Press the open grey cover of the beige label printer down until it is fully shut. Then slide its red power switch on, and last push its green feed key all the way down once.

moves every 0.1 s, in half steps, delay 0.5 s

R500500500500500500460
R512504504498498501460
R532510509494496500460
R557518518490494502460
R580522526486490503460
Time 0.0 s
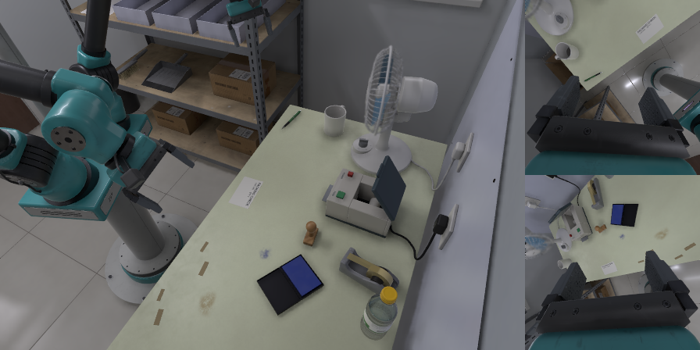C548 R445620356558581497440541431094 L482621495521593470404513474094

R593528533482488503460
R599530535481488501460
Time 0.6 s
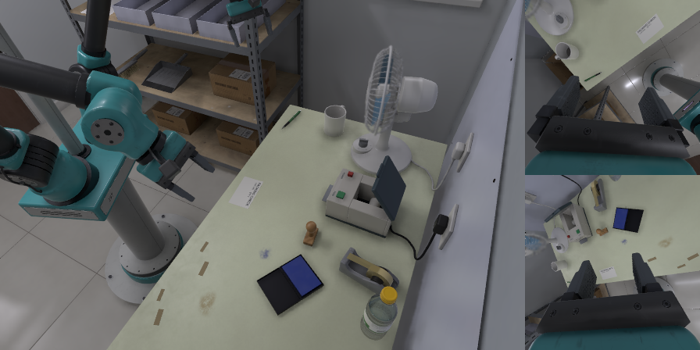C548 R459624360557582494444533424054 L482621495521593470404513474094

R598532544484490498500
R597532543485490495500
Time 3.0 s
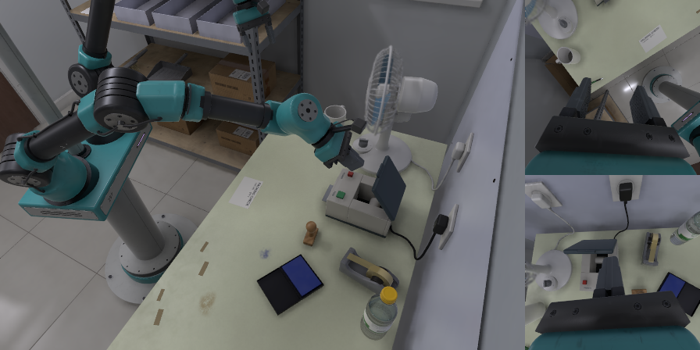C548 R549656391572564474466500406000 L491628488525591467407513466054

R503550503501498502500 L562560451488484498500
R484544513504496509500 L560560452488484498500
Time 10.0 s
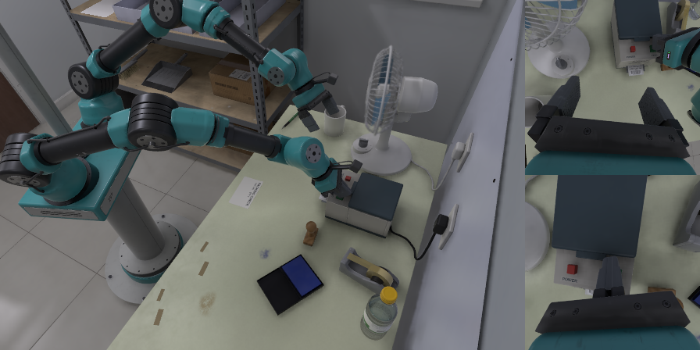C548 R543697404560579487479500402000 L533671454548575455432500427094

R417434493503498507540
R417442493501498508540
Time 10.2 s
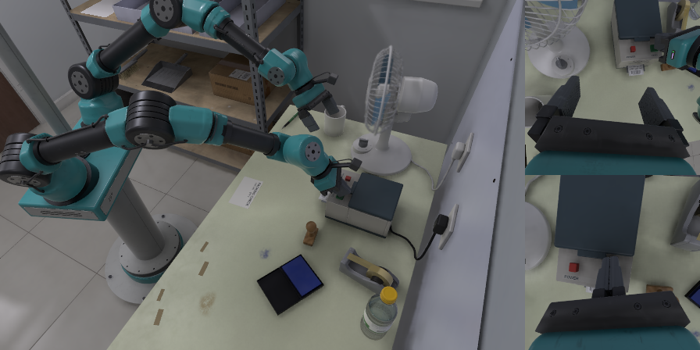C548 R541692403560579488479500402008 L533672454548575455432499427094

R433458495500500506540
R451472496502500504536
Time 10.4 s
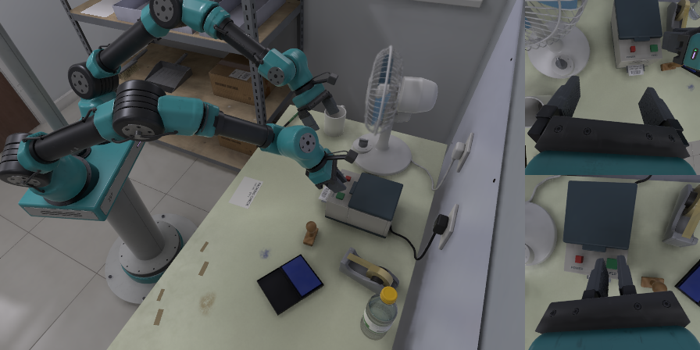C548 R535683403559580487479500402026 L533671454548575455432499427094

R473486498 L500500500
hold
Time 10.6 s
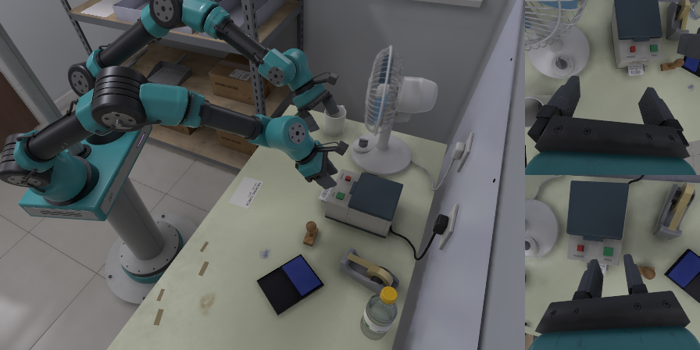C548 R526675402558581488480500402044 L533671454548575455432499427094

hold
hold
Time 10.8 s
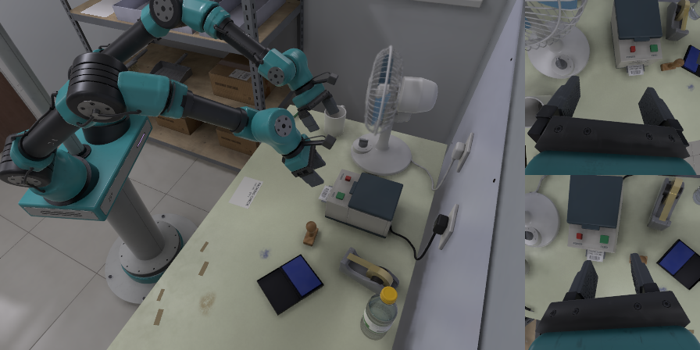C548 R520671402556582489480500402058 L533671454548575455432499427094

hold
hold
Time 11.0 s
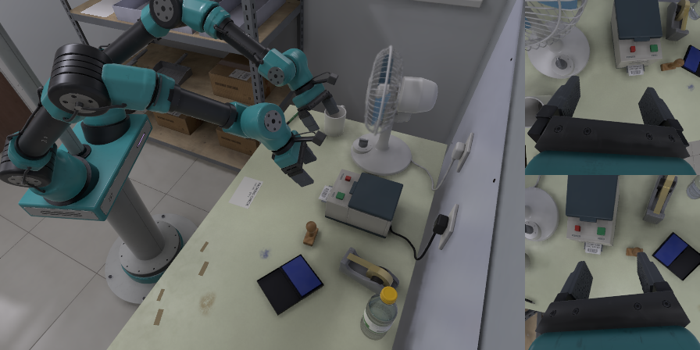C548 R514667401555583489480500402080 L533671454548575455432499427094

hold
hold
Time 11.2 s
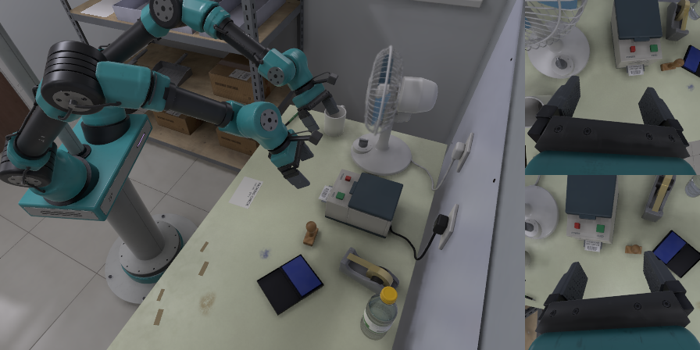C548 R513667401555583489480500402094 L533671454548575455432499427094

hold
hold
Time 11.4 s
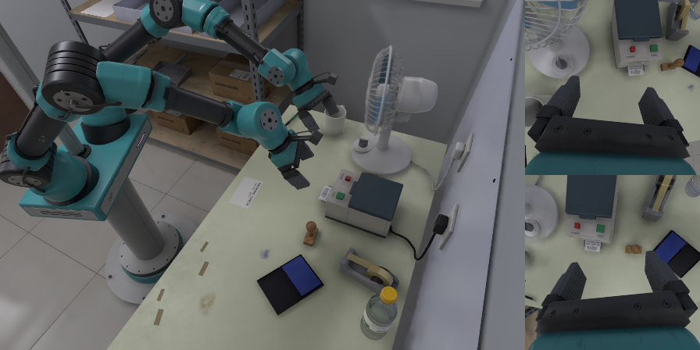C548 R513667401555583489480500402094 L533671454548575455432499427094

hold
hold
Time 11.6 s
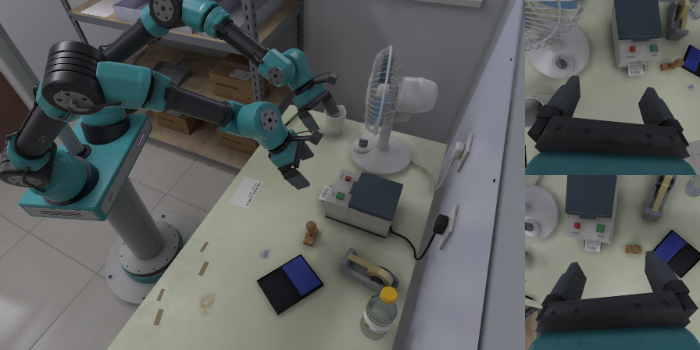C548 R513667401555583489480500402094 L533671454548575455432499427094

hold
hold
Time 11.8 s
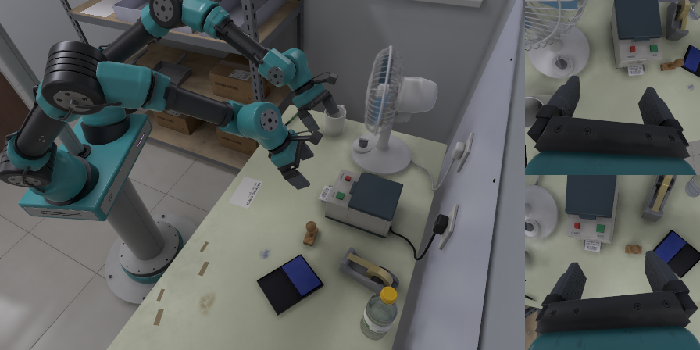C548 R513667401555583489480500402094 L533671454548575455432499427094

hold
hold
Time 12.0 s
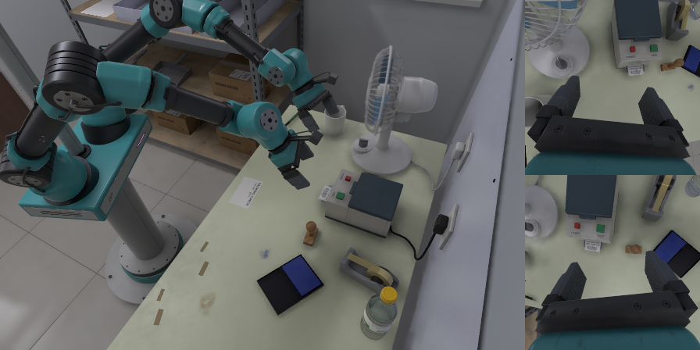C548 R513667401555583489480500402094 L533671454548575455432499427094

done
